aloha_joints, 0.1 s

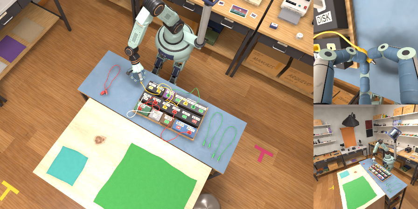R joints 19 19 129 73 37 43, 412 -8 48, 33 46 -83, -49 -67 -56, 7, tips 0 -7 130, 13 5 134, -13 5 134. Torso joints 255. Base. Camera 1081 503 1626, -34 -18 -92, -52 85 2
[0.332, 0.326, 2.245, 1.268, 0.650, 0.745, 0.05, 0.000, -0.007, 0.130, 0.013, 0.005, 0.134, -0.013, 0.005, 0.134, 0.255, 0.000, 0.000, 0.000]

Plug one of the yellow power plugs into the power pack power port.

[0.333, 0.327, 2.244, 1.268, 0.652, 0.745, 0.00, 0.000, -0.006, 0.129, -0.005, 0.001, 0.121, 0.005, 0.001, 0.121, 0.255, 0.000, 0.000, 0.000]
